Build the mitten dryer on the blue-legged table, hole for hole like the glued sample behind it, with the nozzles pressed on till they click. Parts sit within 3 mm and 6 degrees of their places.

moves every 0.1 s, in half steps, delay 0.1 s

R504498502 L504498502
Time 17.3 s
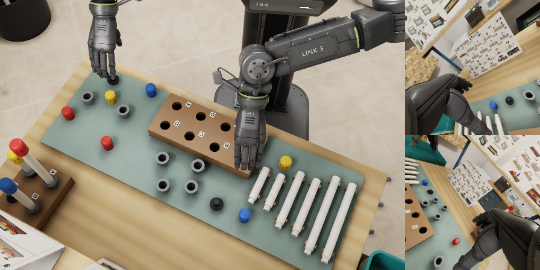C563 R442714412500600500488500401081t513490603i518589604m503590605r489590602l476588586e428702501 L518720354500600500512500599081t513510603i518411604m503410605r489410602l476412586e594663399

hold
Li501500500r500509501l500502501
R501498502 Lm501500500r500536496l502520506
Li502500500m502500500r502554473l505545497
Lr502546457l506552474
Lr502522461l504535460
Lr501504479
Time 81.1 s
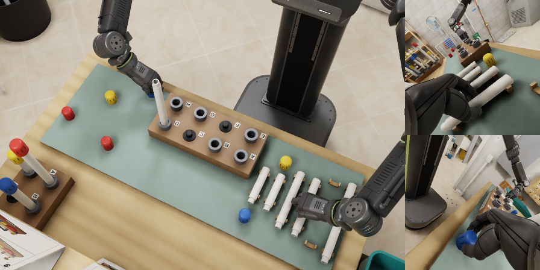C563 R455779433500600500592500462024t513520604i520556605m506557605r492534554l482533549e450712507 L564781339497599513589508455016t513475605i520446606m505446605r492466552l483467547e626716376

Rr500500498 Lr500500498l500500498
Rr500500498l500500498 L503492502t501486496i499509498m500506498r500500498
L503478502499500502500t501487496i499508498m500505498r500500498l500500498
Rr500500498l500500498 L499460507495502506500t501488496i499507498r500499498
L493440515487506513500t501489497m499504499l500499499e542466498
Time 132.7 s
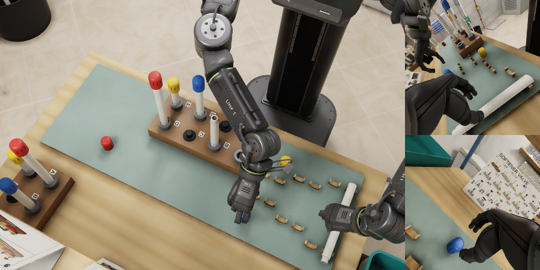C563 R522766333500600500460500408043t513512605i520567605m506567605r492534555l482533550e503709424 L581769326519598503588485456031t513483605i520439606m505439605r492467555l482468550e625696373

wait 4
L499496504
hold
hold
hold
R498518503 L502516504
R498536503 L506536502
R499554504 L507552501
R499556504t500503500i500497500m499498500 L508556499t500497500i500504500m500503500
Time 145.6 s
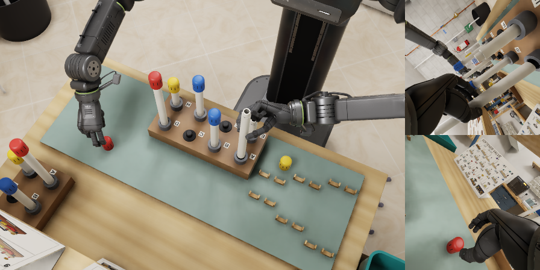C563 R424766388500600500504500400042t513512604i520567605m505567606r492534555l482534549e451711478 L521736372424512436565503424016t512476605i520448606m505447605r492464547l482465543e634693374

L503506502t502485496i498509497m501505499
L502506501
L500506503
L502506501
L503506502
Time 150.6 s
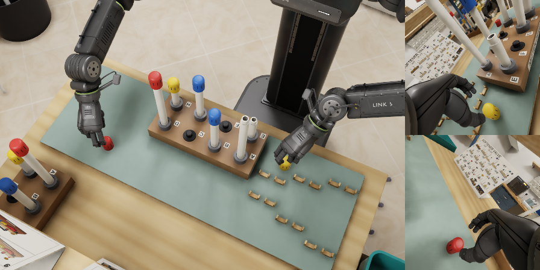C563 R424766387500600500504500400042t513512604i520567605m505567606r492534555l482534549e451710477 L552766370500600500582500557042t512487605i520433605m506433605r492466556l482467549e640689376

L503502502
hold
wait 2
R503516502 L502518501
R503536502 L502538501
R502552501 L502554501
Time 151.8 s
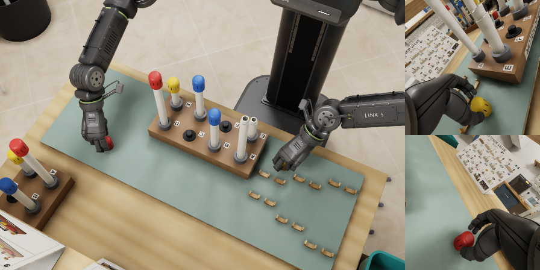C563 R424778387500600500504500400034t513516605i520563605m505562606r492534555l482533550e453715475 L552778370501600500582499557034t513484605i520437605m505438605r492466556l482467549e638697375

Rt500504500i500495500m500494500 Lt500495500i500505500m500505500
Rt500504500i500495500m500494500 L502500501t500494500i500505500m500505500
Rt499499500i500495500m500499499 Lt500498499i500501500m500501500
Rt500501500i500499500m500498499 Lt501492498i499503499m500503499r500500499
Rt500508498i499498499m500495498r500500499 Lt501486496i499505498m500505497r500500497l500500498
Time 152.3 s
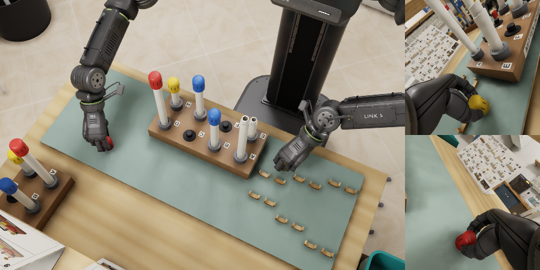C563 R424779388500600500504500400026t513517605i520556606m505557606r492534555l482533550e453716475 L552779370500600500582500557026t512480605i520442606m506442606r492466556l482467549e638698375

Rt501515497i499496499m500493498r500500497l500500498 Lt501483495i499507498m499507497l501500498
Rt501513497m500494498
Rl501500498 Lt501485496i499508499m500508498r500500498l501499498
Rr500500498l501500498 Li499508498r500500498l500500498
Rm499493498r500500498 Lr500500498
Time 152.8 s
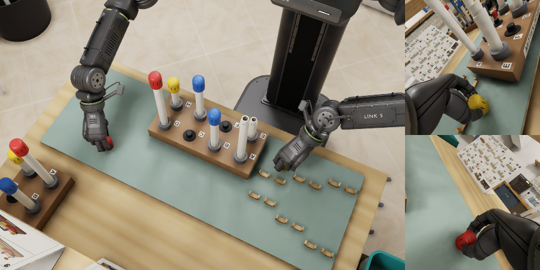C563 R424779388500600500504500400024t513519604i520556606m506556606r492533553l482533548e453716475 L552779371500600500582500557024t512478604i520442605m505442605r492466552l483466547e638698375

Rr500500498l500500498 L502492501t502479493i498512497m499511496r500500498l500500498
L502476501t503477492m499512495r500500498e498480499
Rr500500498l500500498 L498456503t503476492i498512497r500500498l500499498e500464500
L494434508500504500500r500499498e502450501
L483414515500508500500i499513496e500440503
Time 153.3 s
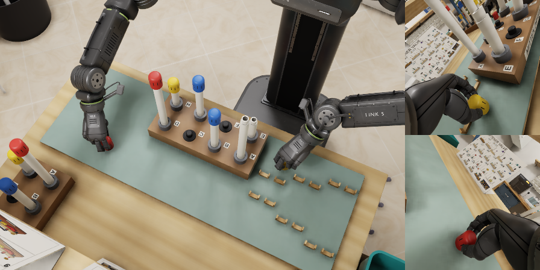C563 R424779387500600500504500400024t513520604i520557606m505556606r492533550l482533546e453716475 L552775370500600500582500557023t513478604i520442605m505443605r492466550l482466544e638695375

Ri499495499r500501498l500501499 L471396523500512500500t502476492m500511496l500499499e486430504
L455388533500514500500r500499499e473420504
L445384543500516500500
Rt500512497i499494498r500501499l500501499 L439388548500516500500
L437396550500514500500
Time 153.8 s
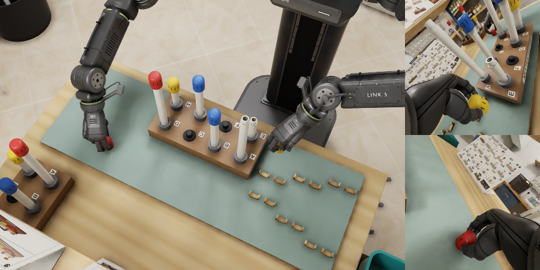C563 R424779388500600500504500400024t513519604i520556606m505556606r492534548l482534544e453716475 L545754375500600500586500550023t512478604i520443605m505443605r492465548l482465543e634681376

L441408545502514501500r499499499
Rr499501499l500501499 L446420542502512501500
L454438535502510501500e456458511
R504498501 L461460530500508500500
L471484523500506500500
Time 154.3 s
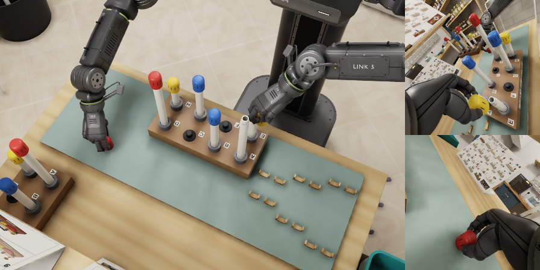C563 R424779388500600500504500400024t513519604i520556605m505556606r491535547l482535543e453716475 L532735385500600500591500542023t512478604i520443605m505443605r491464547l482465543e625669378

L484504513
L495512506
hold
hold
hold
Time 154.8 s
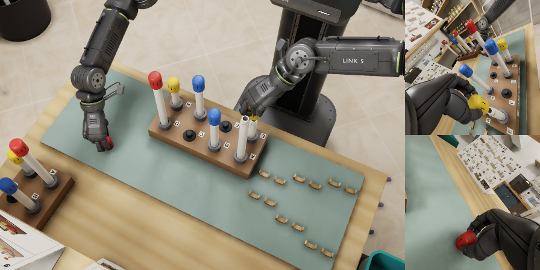C563 R424779388500600500504500400024t513519604i520556605m505556606r491535547l481535542e453716475 L528735387500600500592500539023t512478604i520443605m505443605r491464547l482465543e620667378

hold
L506504502
L506508502
L508510503
L508510503
L506514502
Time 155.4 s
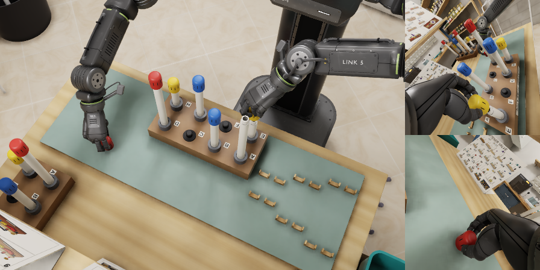C563 R424779388500600500504500400024t513519604i520556605m505556606r491535547l481535542e453716475 L529736388500600500592500539023t512478604i520443605m505443605r491464547l482465543e620668378

L503520502
L503522502
L503520502
L504516501
L504516501
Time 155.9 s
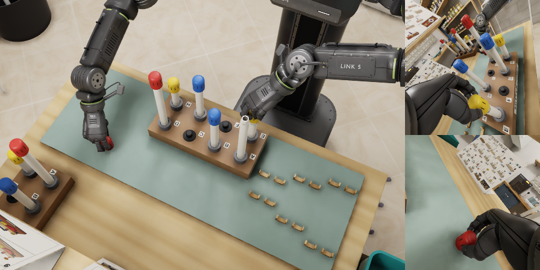C563 R424779388500600500504500400024t513519604i520556605m505556606r491535547l481535542e453716475 L529740388500600500592500539023t512478604i520443605m505443605r491464547l482465543e619671377

L503518500
L502520501
L502520501
L503522502
L503522502
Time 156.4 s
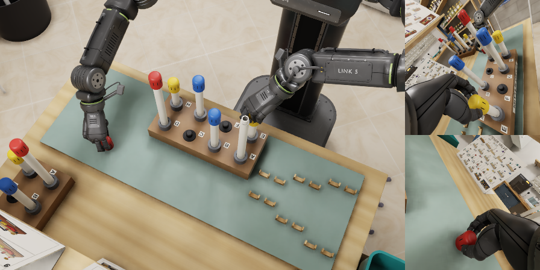C563 R424779388500600500504500400024t513519604i520556605m505556606r491535547l481535542e453716475 L529744388500600500592500539023t512478604i520443605m505443605r491464547l482465543e619674376

L504524501t504476492e495512496
Rt499512498r500501500 L503524500e491510498
hold
hold
hold
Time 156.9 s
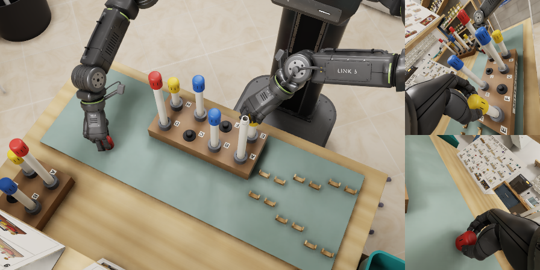C563 R425779388500600500504500400024t512519605i520556605m505556606r491536547l481535542e453716475 L529745388499600500592501539023t512478604i520443605m505443604r491464547l482465543e618674376

R501486498t501515496i500494498m500492497 L506514499t502481494i499509498m500508497
R501470498t502519495i499492498m500491497 L506506499t501494499i499503500m500503500
R503446500500498500500t502520494m500490496 L506502499t500501500i500499500m500499500
R507428501t502520494i499491498m500489496 L504498501t500501500i500499500
R516404500500496500500 Lt500501500i500498500m500498500
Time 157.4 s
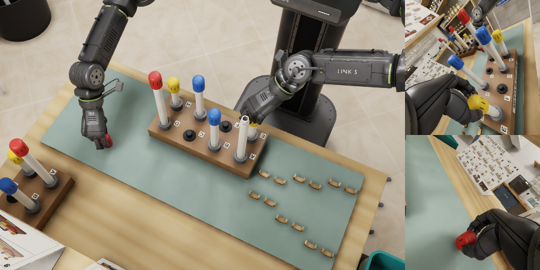C563 R425773387500600500504500400023t512520604i520556605m505556606r491536547l481535542e453715476 L529745388500600500592500539026t512480604i521442605m505442605r491464547l482465543e618674376

R527390498500496500500t502521494i499490497m500488496 L503494502t500502500i500498500m500498500
R542380495500494500500t502523493i498489497m500487495e490450515 L503482502t500506500i500494500m500494500r500501501l500501501
R557380492500494500500t503525492i498488496m500486494e491446511 L504470501t501508500i500492500m500491500l500500502
R573386489500494500500 L510456497t501506500i499495500m500494500r500501505l500502504
R585396486500494500500 L521446493r500501504l500501502
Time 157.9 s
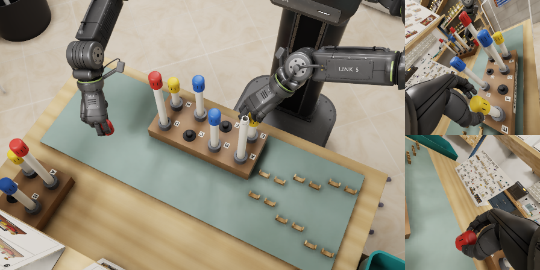C563 R432750386500600500508500400023t512520604i520555605m506556606r491536547l481535542e450705480 L529742388500600500592500539039t512486604i521435605m505434605r491465548l481465544e619672376

R596406485501494498500 L542442482l501502504
R605416484501494498500 L562442470r500502503l501501503e577474518
R613424483501494498500 L578446463l501501503
R619432482500494500500 L585450461i500499500r500500502
R620436481500494500500 L581456462l500500501
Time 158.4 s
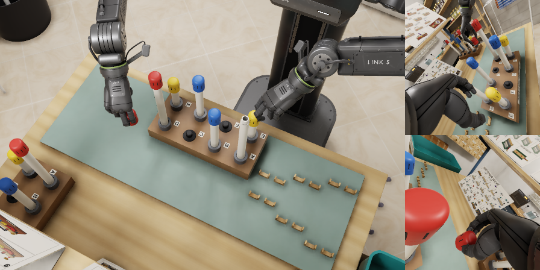C563 R453731383500600500512500401023t512520605i521555605m506556606r491536547l481535542e449697480 L540730383500600500592500539042t512488604i520434605m505433605r491467554l482468549e632667380

R620440481500494500500e512468459 L574464465r500499501
R620442481500494500500 L562472470r500500501
R622444482500494500500 L552476477r500500501
R622444482501494498500t504525492 L538482484
R622444482501494498500 L526486490
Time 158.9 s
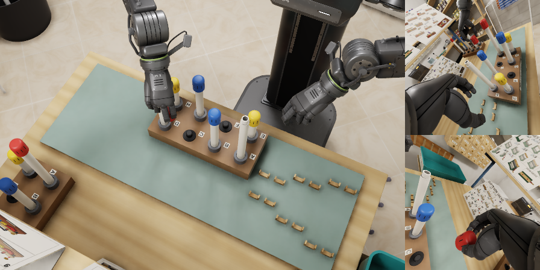C563 R478719378499600500516500401023t512520605i521555605m506556606r491536547l481535542e452691472 L554723376500600500592500539042t512488604i520433605m505433605r491467555l482468550e649669385

R620444481498494499500 L514492496
R619444482498494499500e537450440
R613446483498494499500e542440444
R608450486500494500500e545442447
R597458488t503522493i498491497m499489496e544456451
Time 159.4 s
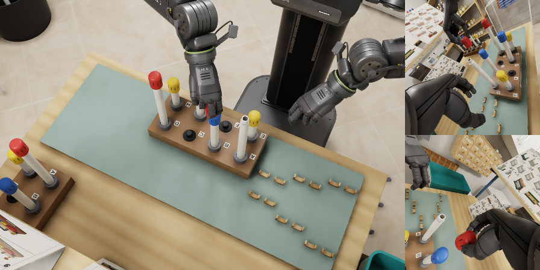C563 R504707374500600500520500402023t513520605i521555605m506555606r491536547l481535542e459682459 L556722374500600500592500539042t512488604i520433605m505433605r491467555l482468550e653670386

R586468489500496500500t503520494m499490496e542462457
R569484491t503519495i498492498e535466469
R551502494e525476479
R530514498498498499500e513492487
R514518501e505502494
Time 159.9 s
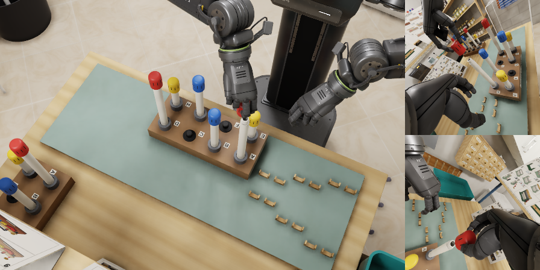C563 R520703371499600501522501403023t515520605i520556605m505555606r491536547l481535542e467673451 L556722374500600500592500539042t512488604i520433605m505433605r491467555l482468550e653670386

R505514504
Rt500518495m500491497
hold
hold
hold
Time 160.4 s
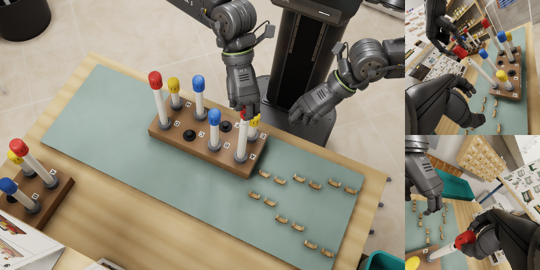C563 R521705371500600500523500403023t514520605i520556605m506556606r491536547l481535542e467673451 L556722374500600500592500539042t512488604i520433605m505433605r491467555l482468550e653670386

hold
R498500503
Le494492501
R498500503 L498500503
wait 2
Rt499518495 L500498503
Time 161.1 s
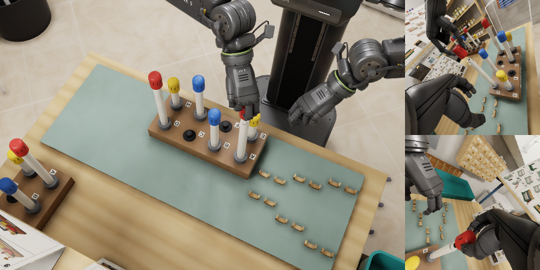C563 R520705371500600500523500403023t514520605i520556605m506556606r491536547l481535542e467673451 L556722375500600500592500539042t512488604i520433605m505433605r491467555l482468550e652669386

hold
R500500503
R501506506
R499512507
R499518507
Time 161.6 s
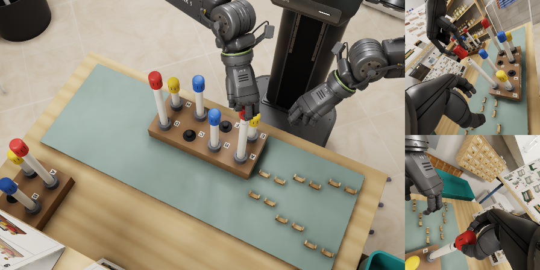C563 R521706371500600500523500403023t513520605i520556605m506556606r491536547l481535542e467673451 L556722375500600500592500539042t512488604i520433605m505433605r491467555l482468550e652669386

R499520504
R500520503
R500518503
R500516503
R500514503
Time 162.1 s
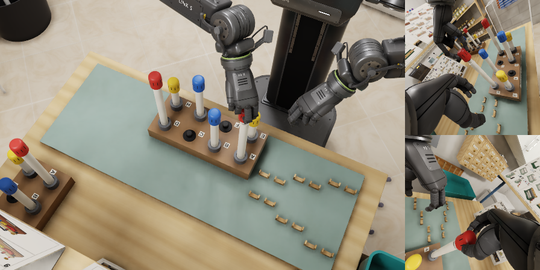C563 R520710371500600500523500403023t513520605i520556605m506556606r491536547l481535542e466675451 L556722375500600500592500539042t512488604i520433605m505433605r491467555l482468550e652669386

R500516503
R500518503
R500522503
R500522503
R500522503
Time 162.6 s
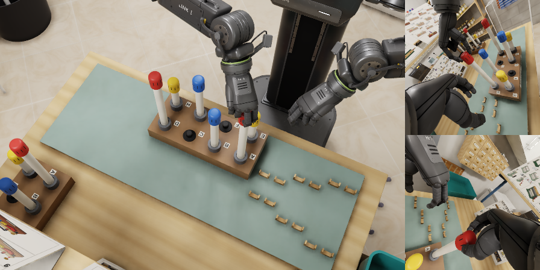C563 R521714371500600500523500403023t513520605i520556605m506556606r491536547l481535542e465677451 L556722375500600500592500539042t512488604i520433605m505433605r491467555l482468550e652669386

R499526502t502520494i499490497m499489496
Rt502523493i499489497m499488496
R497522500t503525492i498488497m499487495
hold
hold
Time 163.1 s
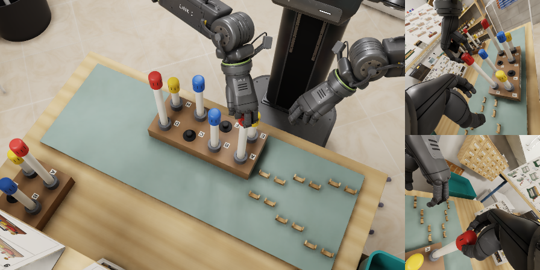C563 R521715372500600499523499403023t512520604i520555605m505555605r491536547l481535542e465678451 L556722375500600500592500539042t512488604i520433605m505433605r491467555l482468550e652669386

hold
R499514502t501513497i499494498m500493498
R499506502t499500500i501500500m500499500
R497502500t500499500i500501500m500501500
R499498502t500499500i500502500m500502500
R499494504t501499500i499502500m500503500
R501490506t501498500i500503500m500503500
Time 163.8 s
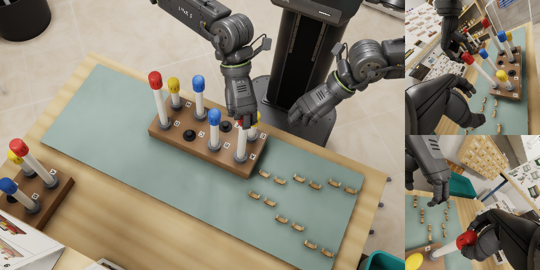C563 R520715371500600500523500403027t512517604i520557605m504557605r491536547l481535542e465678451 L556722374500600500592500539042t512488604i520433605m505433605r491467555l482468550e652669386

R501482506t501492500i500510500m500510500r500499503l500499503
R500472503t500494500i500509500 L500498503
R496456505t500497500m501507500r500498506l501498505
R489444507i500502500m501502500r500500503l500499502e504472508
R475434516r500500503l501498503
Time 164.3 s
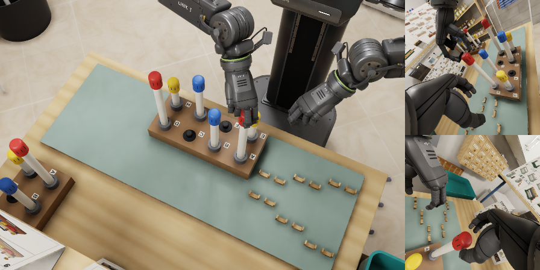C563 R520710372500600500523500403043t513511604i520567605m505567605r491534551l482534546e466677451 L556722374500600500592500539042t512488604i520433605m505433605r491467555l482468550e652669386

R461432523r500500502l501499502
R453436527l501499502
R453444527r500500502
R458454523l500500501e489480530
R464464520r500500501e494474526
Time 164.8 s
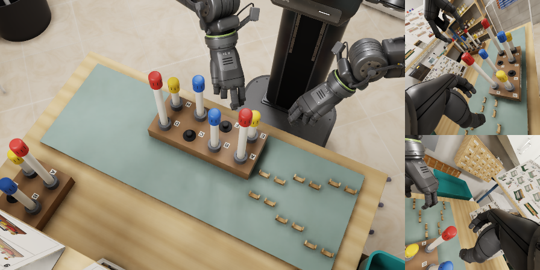C563 R512697376500600500523500403042t513512604i520567605m505567605r491535554l482532549e463672457 L556722375500600500592500539042t512488604i520433605m505433605r491467555l482468550e652669386

R475472516e497476523
R483480512r500499501
R491488508
hold
hold
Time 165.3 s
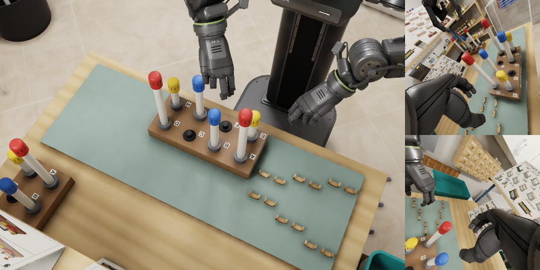C563 R507692378500600500523500403042t513512604i520567605m505567605r491534556l482532550e462668462 L556722375500600500592500539042t512488604i520433605m505433605r491467555l482468550e652669386

hold
hold
hold
hold
hold
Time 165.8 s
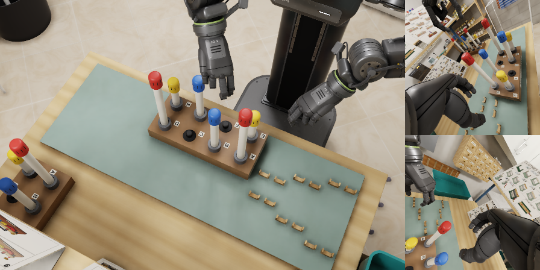C563 R507692378500600500523500403042t513512604i520567605m505567605r491534556l482532550e462668462 L556722375500600500592500539042t512488604i520433605m505433605r491467555l482468550e652669386

hold
hold
hold
hold
hold
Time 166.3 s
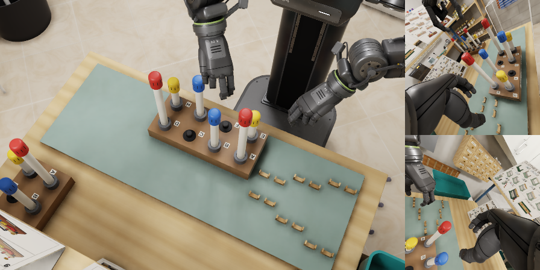C563 R507692378500600500523500403042t513512604i520567605m505567605r491534556l482532550e462668462 L556722375500600500592500539042t512488604i520433605m505433605r491467555l482468550e652669386

done
